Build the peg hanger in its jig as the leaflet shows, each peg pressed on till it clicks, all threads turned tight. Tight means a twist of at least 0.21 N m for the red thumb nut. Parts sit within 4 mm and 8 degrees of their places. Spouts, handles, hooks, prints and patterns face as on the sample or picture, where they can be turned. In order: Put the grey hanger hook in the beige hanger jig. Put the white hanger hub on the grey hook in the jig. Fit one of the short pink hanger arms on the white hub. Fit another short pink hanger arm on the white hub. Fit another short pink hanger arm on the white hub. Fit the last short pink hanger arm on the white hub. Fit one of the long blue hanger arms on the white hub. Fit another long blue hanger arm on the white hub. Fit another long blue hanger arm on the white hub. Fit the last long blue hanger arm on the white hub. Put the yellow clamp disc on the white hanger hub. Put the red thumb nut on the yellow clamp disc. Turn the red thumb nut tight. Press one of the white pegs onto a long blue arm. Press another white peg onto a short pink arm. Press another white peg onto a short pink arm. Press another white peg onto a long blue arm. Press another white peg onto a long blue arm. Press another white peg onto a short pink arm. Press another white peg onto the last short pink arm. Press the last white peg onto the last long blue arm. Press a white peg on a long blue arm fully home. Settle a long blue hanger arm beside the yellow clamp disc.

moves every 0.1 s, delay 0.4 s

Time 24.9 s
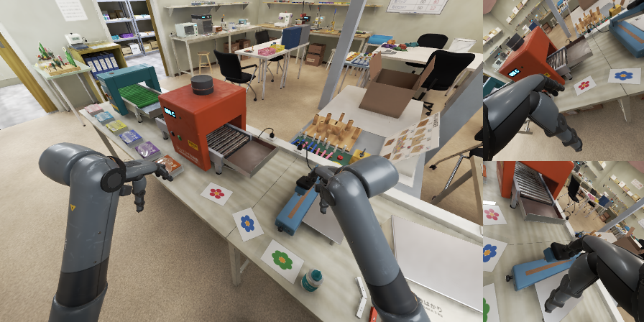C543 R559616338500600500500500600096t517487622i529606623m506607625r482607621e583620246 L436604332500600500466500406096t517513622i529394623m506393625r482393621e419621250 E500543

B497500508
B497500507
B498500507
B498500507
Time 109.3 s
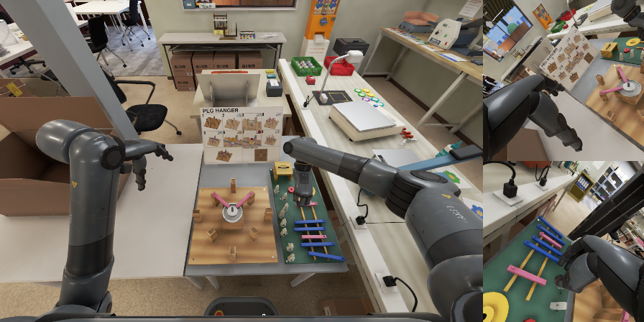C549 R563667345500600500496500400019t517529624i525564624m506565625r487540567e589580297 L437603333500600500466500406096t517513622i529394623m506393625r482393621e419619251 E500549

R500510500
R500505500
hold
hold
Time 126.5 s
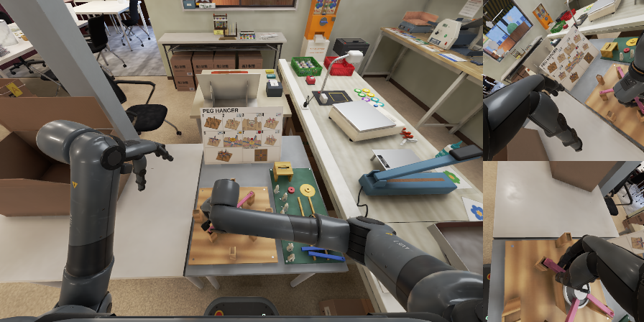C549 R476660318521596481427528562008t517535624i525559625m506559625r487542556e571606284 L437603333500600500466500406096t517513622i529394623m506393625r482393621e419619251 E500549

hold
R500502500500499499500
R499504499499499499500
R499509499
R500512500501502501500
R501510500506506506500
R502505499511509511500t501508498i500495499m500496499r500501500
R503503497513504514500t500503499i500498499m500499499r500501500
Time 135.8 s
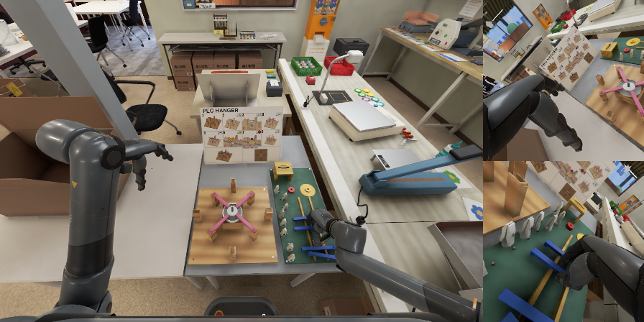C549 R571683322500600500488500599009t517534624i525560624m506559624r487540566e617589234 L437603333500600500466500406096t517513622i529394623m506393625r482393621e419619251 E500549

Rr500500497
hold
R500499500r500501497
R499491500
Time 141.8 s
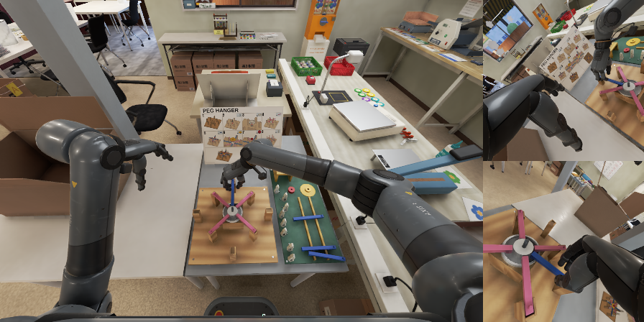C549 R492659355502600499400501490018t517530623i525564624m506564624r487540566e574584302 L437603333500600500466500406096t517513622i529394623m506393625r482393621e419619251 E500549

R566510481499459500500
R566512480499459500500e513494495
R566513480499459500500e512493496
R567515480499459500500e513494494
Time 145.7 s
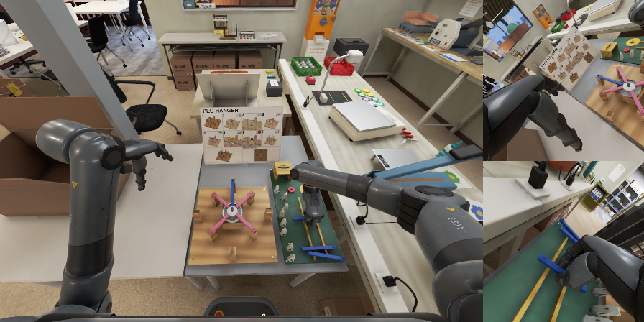C549 R572684333500600500510500401010t516533624i525560625m506560625r487540566e593584291 L437603333500600500466500406096t517513622i529394623m506393625r482393621e419619251 E500549

hold
R500499500m500495498r500500497
R500491500
R499481500
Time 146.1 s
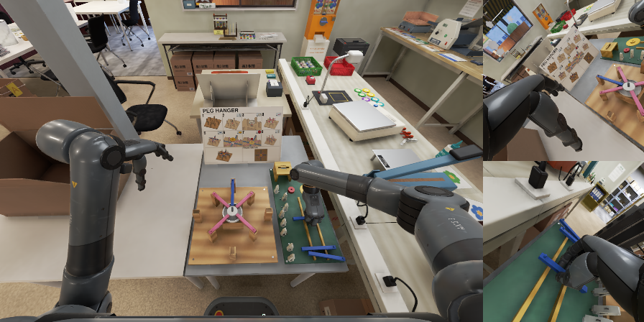C549 R572684333500600500510500401008t517535623i525560624m506559625r487540563e593584291 L437603333500600500466500406096t517513622i529394623m506393625r482393621e419619251 E500549

R495470498500502500500r500501498
R489463496501507500500e518479497
R477458492503516499500
R464459488505526499500r500501499
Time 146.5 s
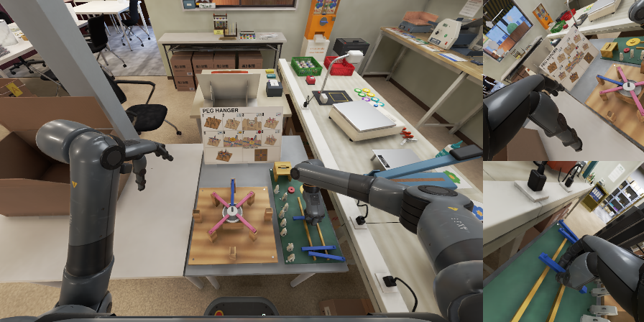C549 R572681333500600500510500401008t517535623i525560624m506559625r487540559e594584291 L437603333500600500466500406096t517513622i529394623m506393625r482393621e419619251 E500549

R452467484505532499500
R444476482506535498500
R439485480506536498500e506499494
R437491480505537497500
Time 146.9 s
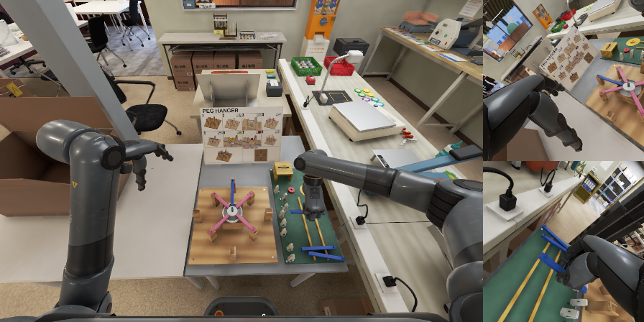C549 R565665331501600504494504400008t517535623i525560624m506559625r487541558e602576289 L436603333500600500466500406096t517513622i529394623m506393625r482393621e419619251 E500549

R437496481505537496500
R436497481505537496500
R435498481504536495500
R435499481503535495500
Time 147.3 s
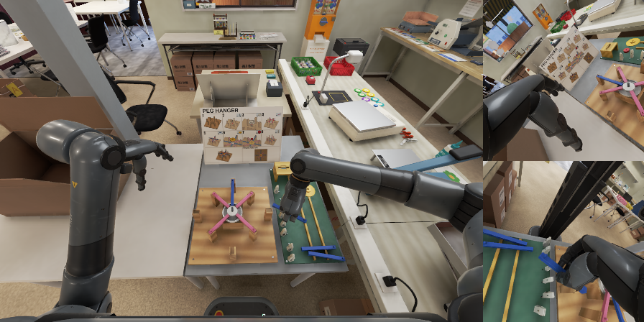C549 R541656323509599511446514417008t517535623i525560624m506559625r487542557e607572285 L437603333500600500466500406096t517513622i529394623m506393625r482393621e419619251 E500549

R440501483503531496500
R446504484502526496500
R457507488502517497500
R467509491501509499500
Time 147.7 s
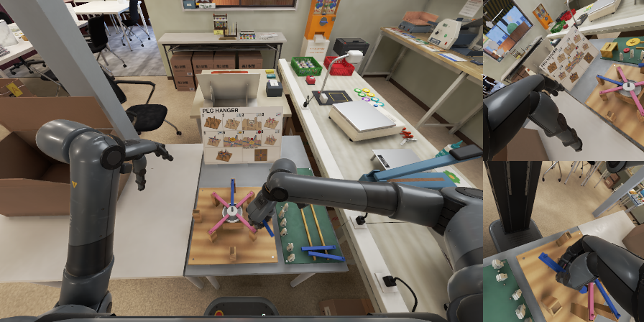C549 R515654315523597509413524457008t517535623i525560624m506559625r487542557e603578287 L436603333500600500466500406096t517513622i529394623m506393625r482393621e419619251 E500549

R479511494501504500500
R489512496
R496510498
R499507500
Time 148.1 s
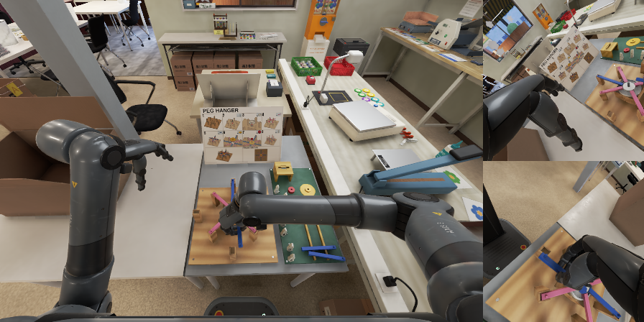C549 R495656309530595502405530487008t517535623i525560624m506559625r487542557e590589291 L437603333500600500466500406096t517513622i529394623m506393625r482393621e419619251 E500549

R500504500
hold
hold
hold
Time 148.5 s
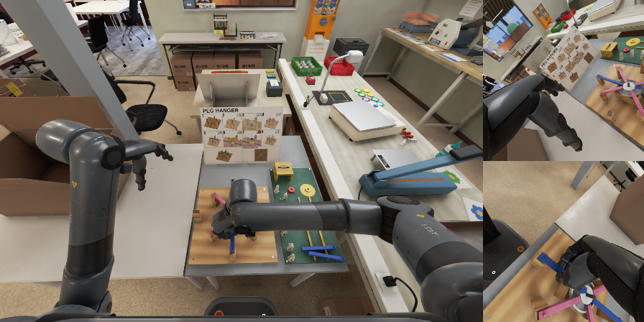C549 R490660308530595502405530490008t517535623i525560624m506559625r487542557e585593291 L437603333500600500466500406096t517513622i529394623m506393625r482393621e419619251 E500549

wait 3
R501501500501499500500
R501502500
R501507500
R500512500500501501500
R500510500500504508500
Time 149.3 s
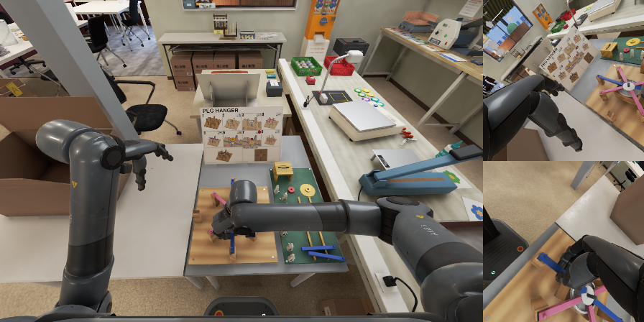C549 R490661307530596502405530490008t517535623i525560624m506559625r487542557e584593291 L437603333500600500466500406096t517513622i529394623m506393625r482393621e419619251 E500549

R502505501500507515500t501507498i500496499m500496498
R505502500500503519500t500502500i500499500m500499500
R506502500500498519500t500499500i500501500m500501500
R504502501500497512500t500499500i500501500
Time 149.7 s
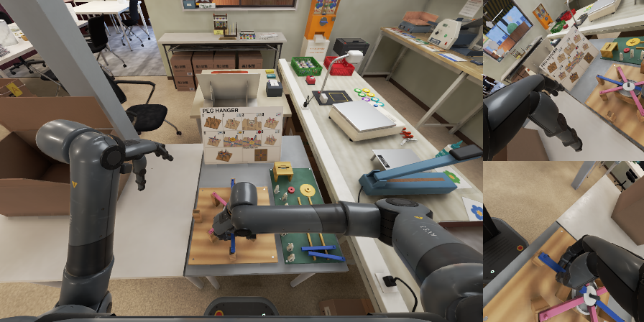C549 R490663308529596503405530489008t517535623i525560624m506559625r487542557e584594290 L437603333500600500466500406096t517513622i529394623m506393625r482393621e419619251 E500549

R501501501500499505500t500498500i500502500m500502500
R499500500t500498500i500502500m500503500
Rt500497500i500504500m500504500
Rt500497500i500502500r500499502
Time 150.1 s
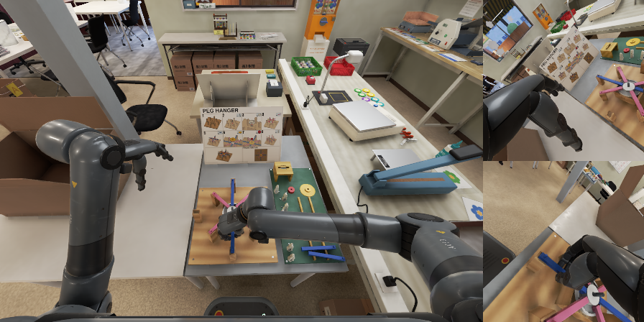C549 R491665308508600502401508494009t517534624i525560625m506559625r487542557e594595281 L436603333500600500466500406096t517513622i529394623m506393625r482393621e419619251 E500549

Rm500502500r500499505
R498500500r500499505
R495500500t500499500r500499506
R494500500r500499505
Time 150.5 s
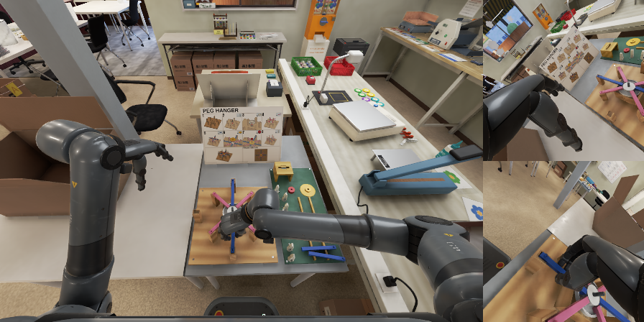C549 R491666308501600502400501492015t517532624i525563625m506562625r487542557e596595280 L437603333500600500466500406096t517513622i529394623m506393625r482393621e419619251 E500549

hold
R500500499r500500502
R503499500
R503494500
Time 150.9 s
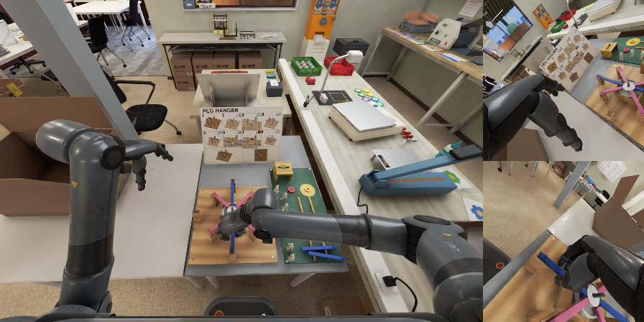C549 R490665308501600502400501492018t517530624i525564625m506564625r487541562e595595281 L436603333500600500466500406096t517513622i529394623m506393625r482393621e419619251 E500549

R502486500
R509479499500502500500
R523477498500506500500
R539482497500515500500
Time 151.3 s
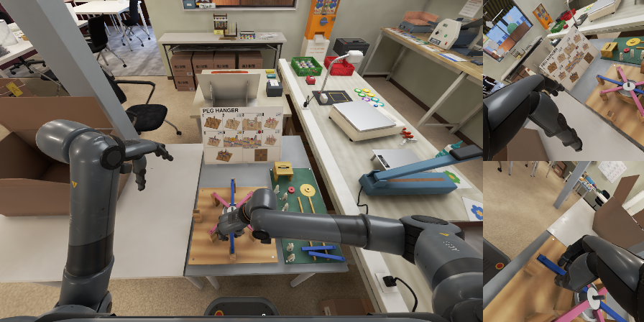C549 R490665308501600502400501492019t517529624i525564625m506564625r487540566e594596281 L437603333500600500466500406096t517513622i529394623m506393625r482393621e419619251 E500549

R554493496500527500500
R562503495499536500500
R564509495499541500500
R565513495500543500500t500503500i500499500m500499500
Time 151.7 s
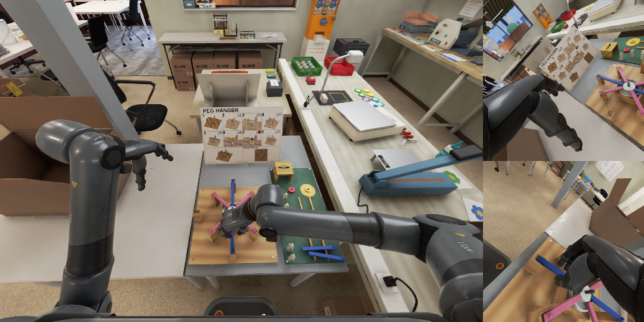C549 R493659308501600502400501494019t517529624i525564625m506564625r487540566e601592279 L437603333500600500466500406096t517513622i529394623m506393625r482393621e419619251 E500549

R564515495501543500500t501507499i500497500m500497499r500500499
R564516496500542500500t500502500i500499500m500499500r500500501
R565518496500543500500i500499500m500499500
R563519496501541500500r500500501
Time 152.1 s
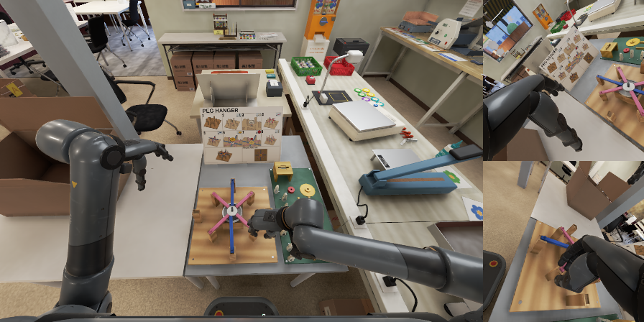C549 R519657306501600500410501543019t517529624i525564625m506564625r487540566e616587254 L436603333500600500466500406096t517513622i529394623m506393625r482393621e419619251 E500549

R559520496501537499500
R551520496500529499500
R541519497500519499500
R529519498500510499500
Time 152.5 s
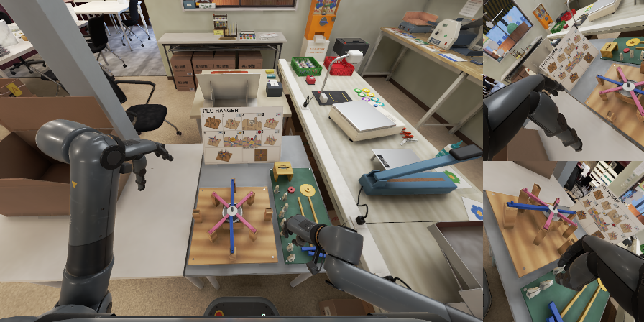C549 R546663305500600500452500588014t517533623i525563625m506563625r487540567e619585225 L436603333500600500466500406096t517513622i529394623m506393625r482393621e419619251 E500549

R516517499
R507514499
R502510500
R501506500
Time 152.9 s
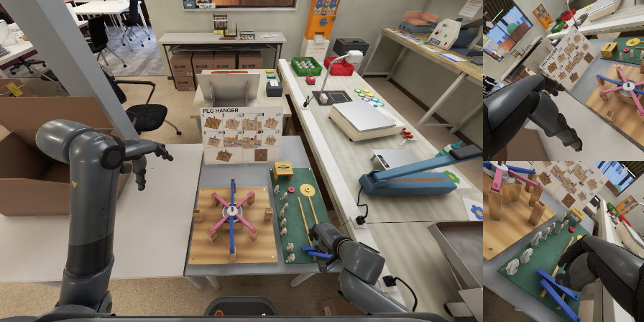C549 R566670303500600500490500600015t517532624i525563625m506563625r487540567e612588208 L437603333500600500466500406096t517513622i529394623m506393625r482393621e419619251 E500549

hold
hold
hold
hold
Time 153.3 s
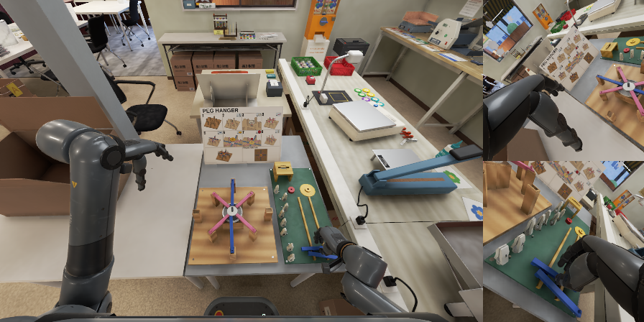C549 R572677303500600500495500600015t517532624i525563625m506563625r487540567e610590206 L436603333500600500466500406096t517513622i529394623m506393625r482393621e419619251 E500549

hold
R500500502504501500500
R500500505507501501500
R501501505508501501500
R501501505508500500500
R501504503505500500500
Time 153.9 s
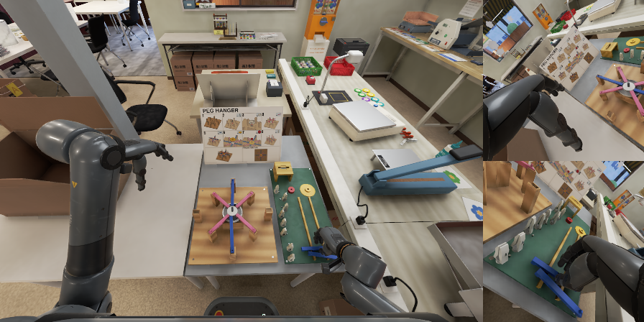C549 R573678303501600500495500600015t517532624i525563625m506563625r487540567e610590206 L437603333500600500466500406096t517513622i529394623m506393625r482393621e419619251 E500549

R500506500
R500506500
R500504501
R500503502
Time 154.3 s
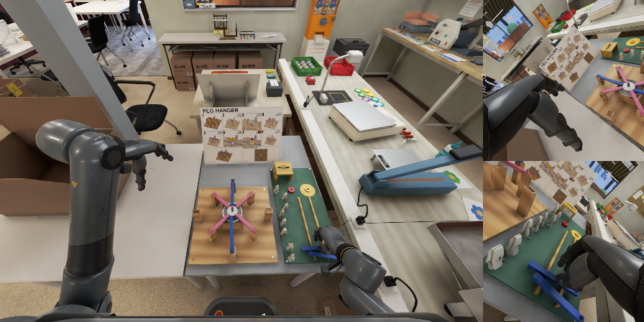C549 R573678305500599511496489599015t517532624i525563625m506563625r487540567e603594201 L437603333500600500466500406096t517513622i529394623m506393625r482393621e419619251 E500549

R501503504
R501504506
R500504506
R500503504t501500500
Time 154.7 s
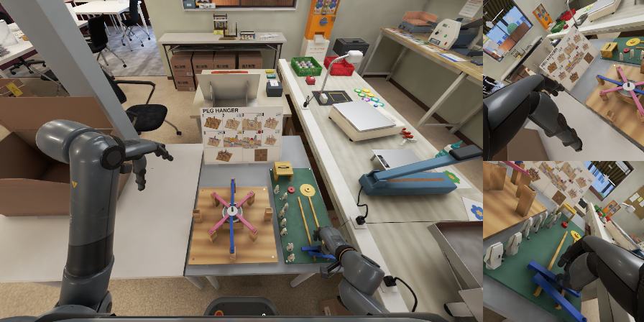C549 R573679306500599512496488599015t517532624i525563625m506563625r487540567e602596201 L437603333500600500466500406096t517513622i529394623m506393625r482393621e419619251 E500549

R501503503
R501500502
R500497500499500500500
R499495497494500500500
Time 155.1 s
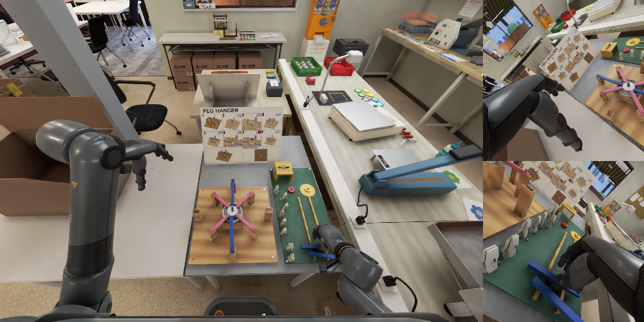C549 R573679307500599512496488599015t516531624i525563625m506563625r487540567e603597203 L437603333500600500466500406096t517513622i529394623m506393625r482393621e419619251 E500549

R499495493489500500500
R500497493491500499500
hold
R500500499499500500500t499500500e504497504
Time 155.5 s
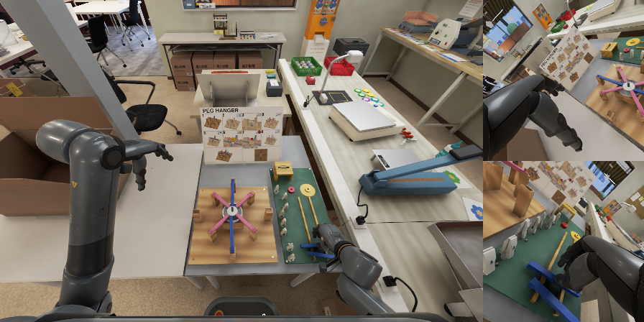C549 R573679308500599511496489599015t517531624i525563625m506563625r487540567e603596203 L437603333500600500466500406096t517513622i529394623m506393625r482393621e419619251 E500549

hold
hold
hold
R500503500
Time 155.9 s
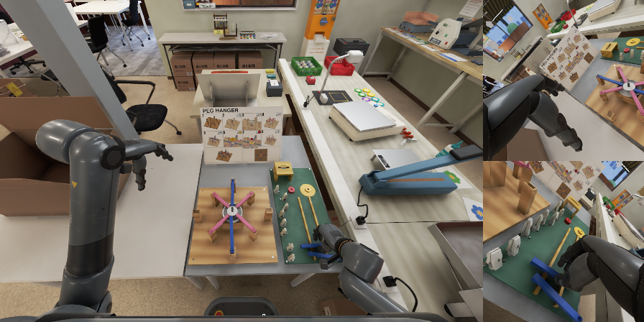C549 R572678305501600500497500600015t517531624i525563625m506563625r487540567e609592208 L436603333500600500466500406096t517513622i529394623m506393625r482393621e419619251 E500549

R500506500500499500500
R500509500
R500510500
R500509500
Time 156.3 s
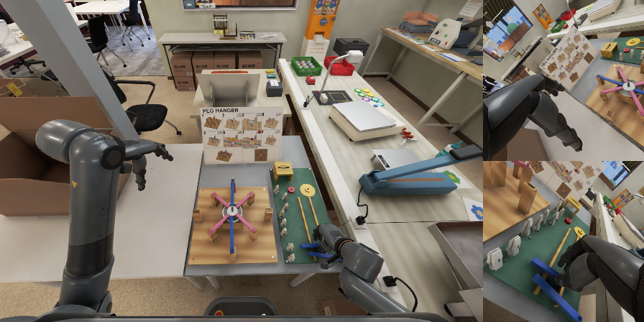C549 R572678305500600500496500600015t516531624i525562625m506563625r487540567e610591209 L436603333500600500466500406096t517513622i529394623m506393625r482393621e419619251 E500549

R500507500
R500504500
hold
hold
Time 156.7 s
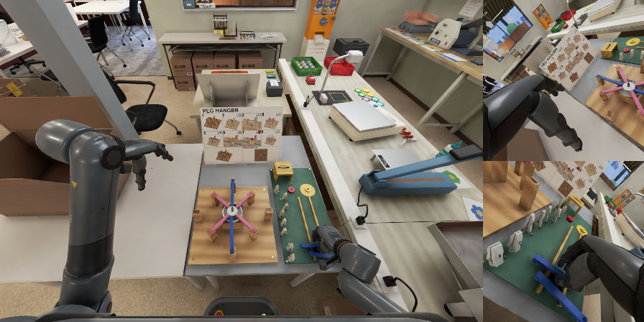C549 R572682305500600500496500600015t516531624i525563625m506563625r487540567e609593209 L436603333500600500466500406096t517513622i529394623m506393625r482393621e419619251 E500549

Rt500503500i500497500m500497500
Rt500505500i500495500m500495500
Rt500505500m500495500
Rt500501500i499495500m500495500
Rt501504499i500498499m500499499r500500499
Rt501509497i500497498m500497498r500500497
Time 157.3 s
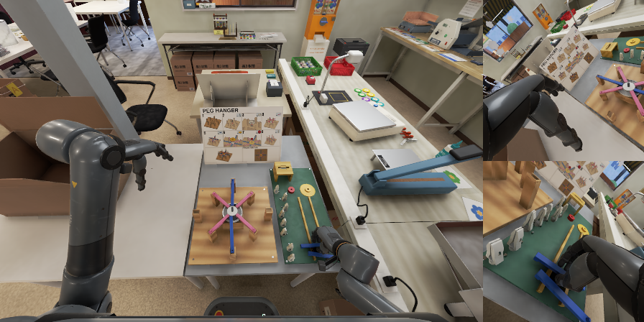C549 R572683305500600500496500600014t516532624i525562625m506562625r487540567e608594209 L437603333500600500466500406096t517513622i529394623m506393625r482393621e419619251 E500549

Rt502513496i500497498m500497497
Rm500496498r500500497
Ri500494499m500495498r500500497
Rt501510497r500500497
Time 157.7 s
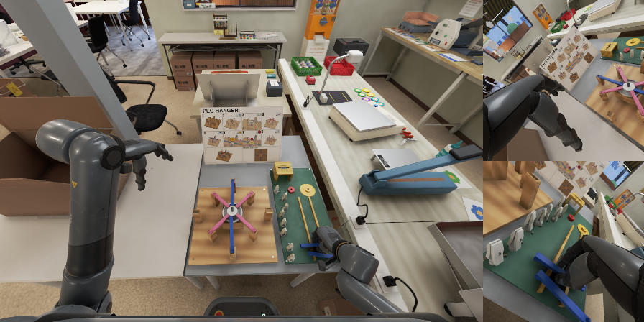C549 R572683305500600500496500600009t516533624i524558625m506558625r487540567e608594209 L437603333500600500466500406096t517513622i529394623m506393625r482393621e419619251 E500549

Rr500500497
R500498500
R499491500r500500497
R498481501
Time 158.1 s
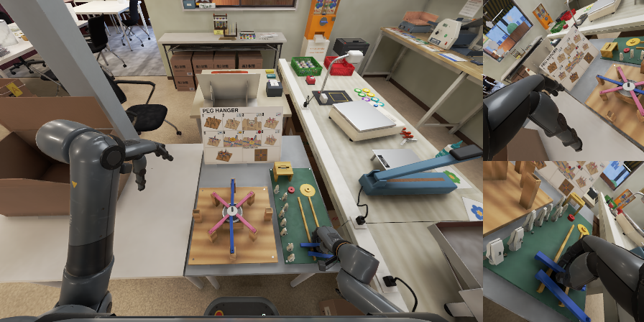C549 R572683305500600500496500600008t517535623i525560624m506559624r487540564e608594209 L436603333500600500466500406096t517513622i529394623m506393625r482393621e419619251 E500549

R491470504499500500500
R482464508497500500500i500494498r500501498
R468464516494501500500
R455466522492501500500
